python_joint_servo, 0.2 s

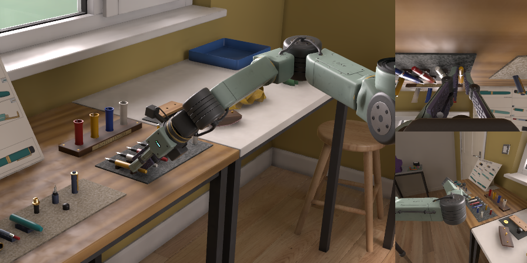R joints 39 95 -96 122 -134 81 92, 779 140 28, 69 -3 -72, 5 100 0, 13. Torso joints 572. Base. Camera -15 1311 680, 45 -81 -37, -87 -49 4
arm.servo_j([0.685, 1.657, -1.679, 2.128, -2.332, 1.414, 1.609])
arm.gripper.move(0.013)
torso.move(0.572)
base.move(0.000, 0.000, 0.000)

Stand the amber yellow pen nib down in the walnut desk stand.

arm.servo_j([0.686, 1.658, -1.677, 2.129, -2.329, 1.415, 1.608])
arm.gripper.move(0.000)
